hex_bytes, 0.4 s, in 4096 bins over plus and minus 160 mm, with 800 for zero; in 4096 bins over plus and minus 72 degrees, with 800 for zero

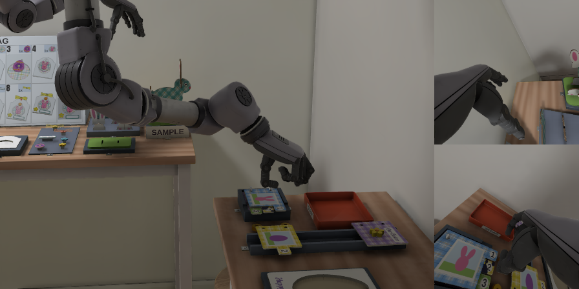R 148 531 1337, 6 100 0, 100 -6 -6, 19, tips 16 23 108, 23 71 109, 5 43 74, -11 40 66, -27 38 59. L -287 327 2130, 0 100 0, -73 0 -68, 96, tips 15 12 123, 26 -105 124, 5 -106 125, -16 -106 122, -40 -102 103. Base. Camera 609, 0 31 95, 100 0 0

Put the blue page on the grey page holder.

83678495A7FF801806CAC7FF8097FC7FB7DF803800800800800800800800800800800800800800800800000800800800800800800800800800800800800800800800800800800
